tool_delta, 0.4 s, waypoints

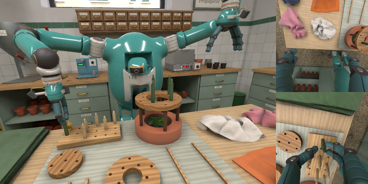R -310 246 463, 0 100 3, -39 -3 92, 19, tips 0 -19 146, 12 17 147, -12 18 147. L 380 3 611, 0 100 0, -98 0 -19, 126, tips 0 75 145, 12 -74 147, -12 -74 147. Base. Camera 1160, -1 30 95, 100 4 0

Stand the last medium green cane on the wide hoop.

R501499527500500500501t500499500i500500500m500501500 L500500500 B500500500
